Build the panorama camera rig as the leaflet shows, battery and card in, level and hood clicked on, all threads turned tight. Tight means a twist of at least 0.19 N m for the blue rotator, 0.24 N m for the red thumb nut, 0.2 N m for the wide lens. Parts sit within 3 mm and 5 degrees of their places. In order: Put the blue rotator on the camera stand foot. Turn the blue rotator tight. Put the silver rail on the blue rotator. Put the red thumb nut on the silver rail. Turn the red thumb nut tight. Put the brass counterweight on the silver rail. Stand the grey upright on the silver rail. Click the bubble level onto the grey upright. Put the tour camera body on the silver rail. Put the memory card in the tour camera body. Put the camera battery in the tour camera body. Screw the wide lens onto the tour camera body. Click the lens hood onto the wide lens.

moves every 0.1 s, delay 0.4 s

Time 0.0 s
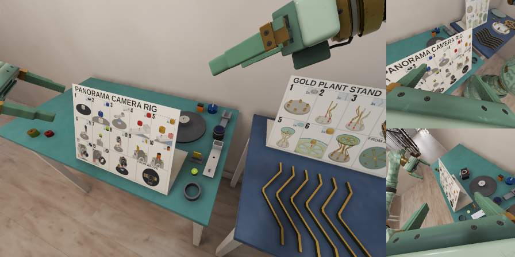C546 R515529315427558536557524578110e603552298 L416558326570565530536503407110e365554246 E496546

hold
R500497499e503495498 L500497499
R500491498e507485493 L500490499e501491499
R501482497e510474489 L500482498e501483498
R501475497501500500500e510468488 L501475498501500500500e502478499
R501471498e507465489 L501471498e503476501
R500473500e505468490 L500472500e503475501
R500476500e504471491 L500476500e502475500
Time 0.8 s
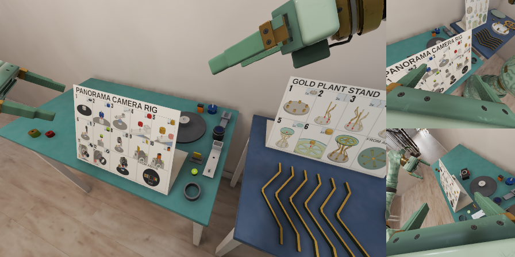C546 R514529316427558535557524578110e605549297 L415557327570565530536503407110e366554247 E496546

R500479500e504476492 L500479500e502478499
R501480500e503476492 L500480500e502479499
R500480500e503476492 L500480500e502478500
R500479500e503475493 L500479500e502478500
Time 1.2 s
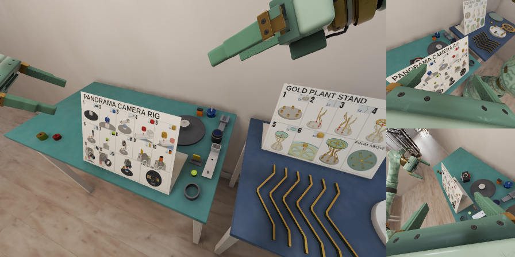C546 R514527319427558536557523579110e607545297 L415556331570565530536504407110e366553251 E496546

R500482501e504477493 L500483500e502479499
R501490501e505483492 L500490501e501483498
R500497500499500500500e504492495 L500497501499500500500
R500500500
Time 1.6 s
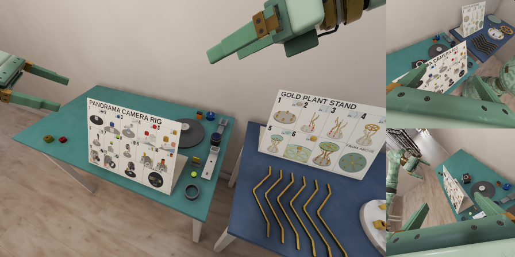C546 R514527322427558536557524579110e608544296 L415556334570565530536504407110e367553254 E496546

R500499501500500500500
hold
hold
B500502500
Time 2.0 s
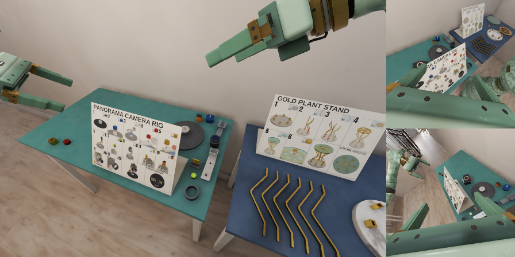C546 R514530324427559535557524578110e610544296 L415559336570565529536503407110e367553255 E496546

L501499499 B502509501
B505520502
B508531503
R495500500 B511541505
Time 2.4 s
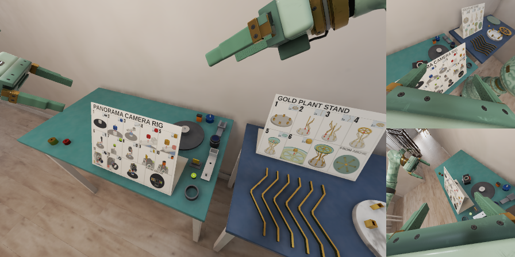C546 R514530324427558536557524578110e609544296 L415558336570565529536503407110e367553255 E496546

B513549506
B514556506
B515560506
B516563507
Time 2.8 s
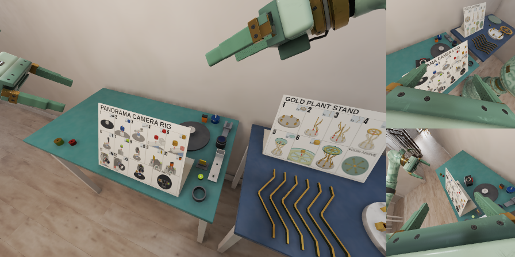C546 R514530324427558536557524578110e609544296 L415558336570565530537503407110e367553255 E496546

B516563507
B515561507
B514556506
B512549506
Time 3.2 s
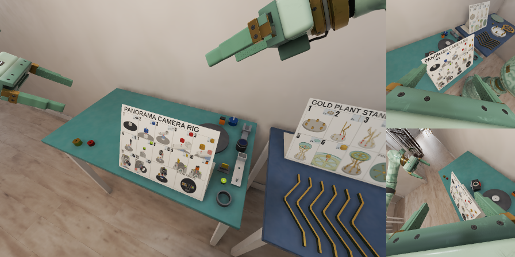C546 R514530324427558536557524578110e610544296 L415558336570565530537503407110e367553255 E496546

B510541505
B508531503
B505520502
B503509501
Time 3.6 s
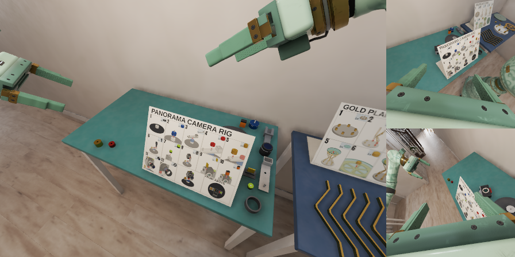C546 R514530324427559536557524578110e610544296 L415559336570565529536503407110e368553255 E496546

B503502503
B506499507
B510499513
B515498518
